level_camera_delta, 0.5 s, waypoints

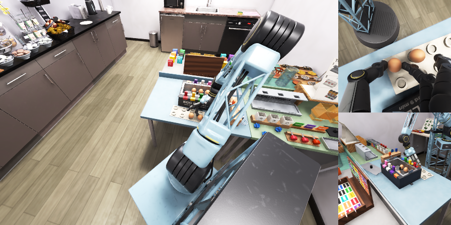R 251 770 603, -31 90 -31, -75 -3 66, 33, tips 0 -29 175, 30 107 170, 0 28 177, -30 106 171. Camera 1583, 0 77 64, 100 0 0

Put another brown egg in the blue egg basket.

R500478500500500500485t500507498i500488507m500490497r500502500
